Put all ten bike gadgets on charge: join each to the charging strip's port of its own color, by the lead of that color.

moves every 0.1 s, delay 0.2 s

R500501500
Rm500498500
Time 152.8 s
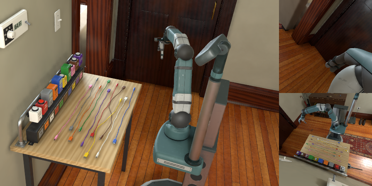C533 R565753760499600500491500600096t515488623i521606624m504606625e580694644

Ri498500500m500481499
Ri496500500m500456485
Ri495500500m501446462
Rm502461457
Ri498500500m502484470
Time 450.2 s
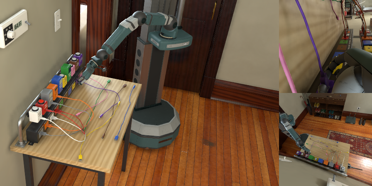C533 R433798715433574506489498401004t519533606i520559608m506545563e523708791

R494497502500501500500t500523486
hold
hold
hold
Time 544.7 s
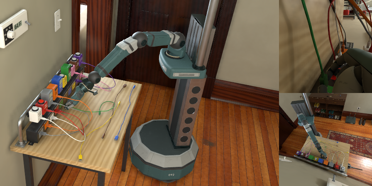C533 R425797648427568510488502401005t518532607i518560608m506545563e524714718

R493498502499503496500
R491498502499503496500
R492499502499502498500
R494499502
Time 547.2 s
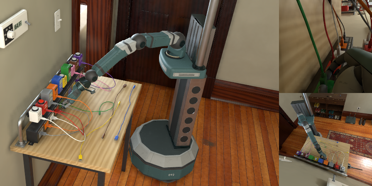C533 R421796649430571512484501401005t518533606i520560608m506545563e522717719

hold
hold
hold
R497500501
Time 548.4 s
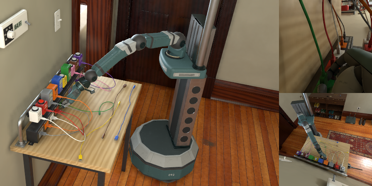C533 R420796649430571512483501401004t520533606i518560609m506545563e522718719

R491502503
hold
hold
hold
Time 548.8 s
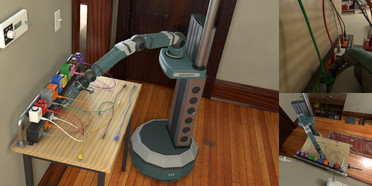C533 R418796649430571513483501401004t520534606i518560608m506545563e521720719

hold
hold
hold
hold
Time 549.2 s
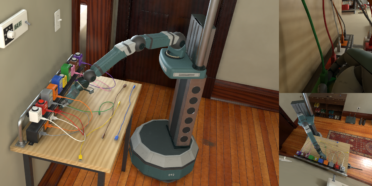C533 R418796649430571513483501401004t520534606i518560608m506545563e521720719

R498501502t501517490i504482489
R499500501t500505498i501494498
Rt500499500i500501500
R499501500t500496501i500503500
R499501500t499494502i499506500m500500501
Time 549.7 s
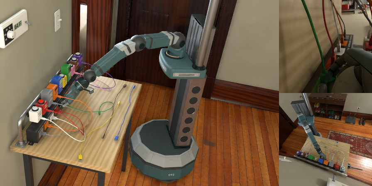C533 R418796649430571513483501401004t520534606i518560608m506545563e521720719

R500501499500500500500t498494500i499506500m500499505
Rt498497500m500498507
Rt498499499m500499507
Rt498500500i500502500m500500506
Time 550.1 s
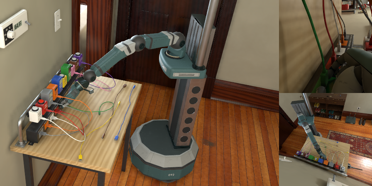C533 R418796649430571513483501401012t519527607i517566608m506544566e521720719

R500500500t498500500m500501504
Rt499502500i500499500
Rt500504499i501495499m500500499
R500500500t500507497i501492497m500500497
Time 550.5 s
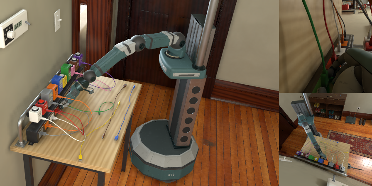C533 R418797649431571513483501401014t518527606i517568608m506544573e521720719

Rt500507497i501493497m500500497
Rt499497501i499503501m500500502
R500500500t499495502i499505502m500499503
Rt499494502i499505502m500500502
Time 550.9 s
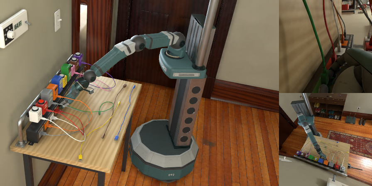C533 R418797649430571513483501401005t518532605i518562606m506544570e521720719

R502500500i500501501m500500502
R506500499
R511500496500499500500t500500501
R515500495500498500500t500501500
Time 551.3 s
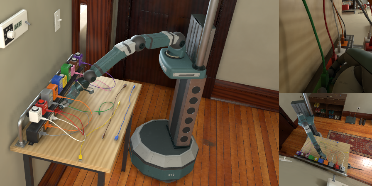C533 R419797649431571513483501401013t517527607i517567608m506543574e522720719

R515500495
R513499496500498500500
R509500497
R505500498
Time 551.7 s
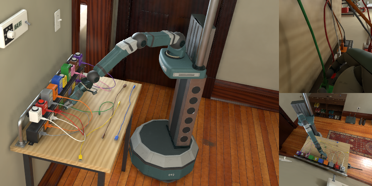C533 R424797647430571511485501401013t517527607i518566608m506543575e523715718

hold
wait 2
Rt501505500i501495500
R499501500
Ri500495500
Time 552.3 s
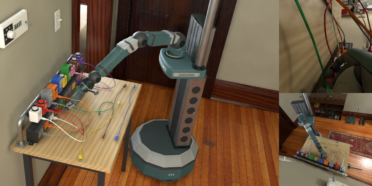C533 R426797647430571510486501401012t517527607i518566608m506543575e524713718

R500500501i500496500
Rt500502500
Rt500502500
Rt500503500
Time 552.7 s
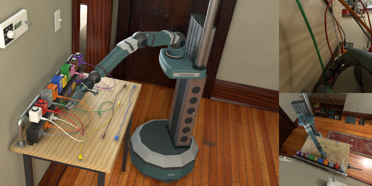C533 R426797647430571511486501401005t518532607i518560608m506543575e524713718

Rt500501498i501496498m500500499
R500500500t500501500i500499500
Rt500502498i500497498
Rt500499500i500501500
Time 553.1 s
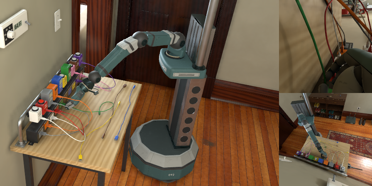C533 R426797647430571511486501401001t518535606i519558608m507543574e524713718

R499500500t500500501i500502501m500500501
R496500501t500500501
R495499503500501500500
R494498505
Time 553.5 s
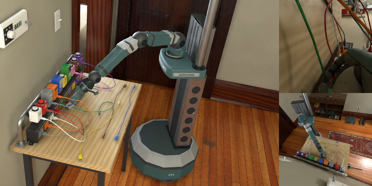C533 R426797647430571511486501401000t518535606i519557607m507543574e524713718

R493498505500501500500t498499501
R491498503500501500500t497499501
R490498503t496498502
R490498503i499500501
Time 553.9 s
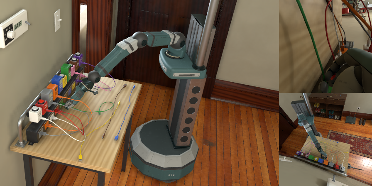C533 R425797648430571511485501401000t520537605i519559608m507543575e524714718

R492499503t495497502
Rt495497503
R495499501t494497503i499501502
R498499500
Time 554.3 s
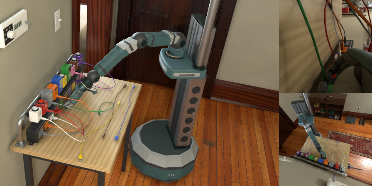C533 R424797648430571512485502401000t520537605i519557606m507543575e523715719

R501500499t494497503i499502503
R504500499t493496503
R504500499500499500500
R503499498i500500499
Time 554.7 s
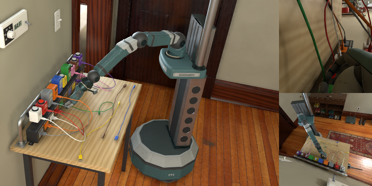C533 R425797648430571512485501401000t518537606i518558608m507543575e523714719

R502499498
Rt499497501i500499499
Rt500498500
R500500499t501488500i499509500
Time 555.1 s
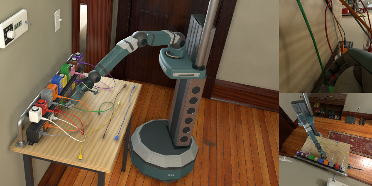C533 R426797648430571511486501401001t514535608i518559609m507543575e524713718

Rt502489499i499510499
R500500500t503494499
R500500501t503500499
R502497501t502502499
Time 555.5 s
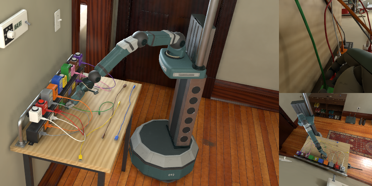C533 R426797647430571511486501401014t514525608i517565608m507543575e524713718

R507493499
R515485497500499500500
R525477496500497500500
R535473494500496500500
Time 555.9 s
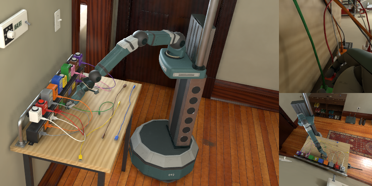C533 R427795647430571511486501401015t517525607i517568607m507543575e525711718

R544473491500495500500
R549476494497498497500
R551477502492504492500
R546479513486511487500
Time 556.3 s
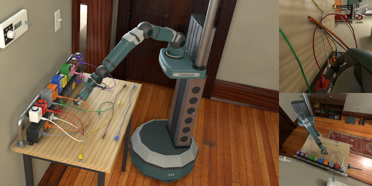C533 R441786645430571507491501400015t517526606i517568607m507543575e532695719

R536483522482517483500
R527488526480520481500
R524490528480522481500
R523490529480522482500
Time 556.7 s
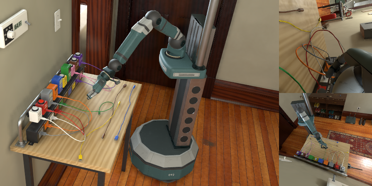C533 R459777649442582502478486403015t517526606i517568607m507543575e541679724

R523490529480522482500
R523490529480522482500
R523490529479522483500
R523490529479521483500
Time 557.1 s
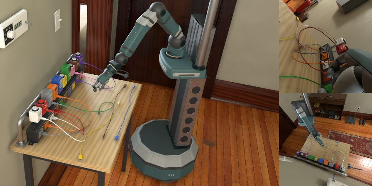C533 R470774661465593491445471422015t517526606i517568607m507543575e546668732

R523490528479521483500
R524490528479521483500
R524491528479521483500
R524491529479521483500
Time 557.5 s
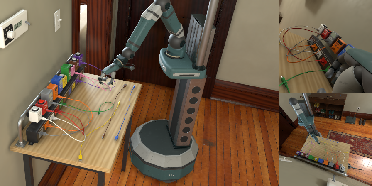C533 R480770672483594470418470452015t517526606i517568607m507543575e553660740

R524490528478521484500
R523491526479520485500
R520492524481518486500
R516494519485514489500
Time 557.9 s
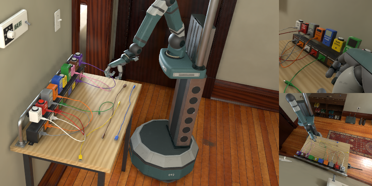C533 R490765683492584447402483487015t517526606i517568607m507543575e561654748

R511496513490509493500
R506497507495505496500
R502499502498502498500
hold
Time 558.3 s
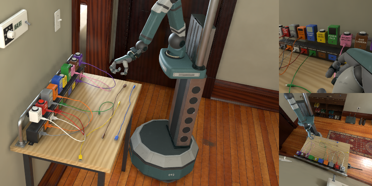C533 R497762691492572431401499510015t517526606i517568607m507543575e566651753

hold
hold
hold
hold
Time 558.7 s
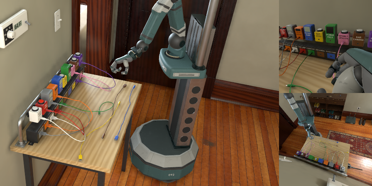C533 R497762691492571430401501512015t517526606i517568607m507543575e567651754

R500500501
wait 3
B498500500
B492500499
B483500497
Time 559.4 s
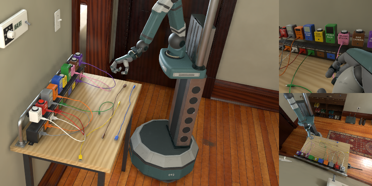C533 R497762691492571430401500512015t517526606i517568607m507543575e567651754

B472500495
R501499501 B463500494
B455500492
B448500491
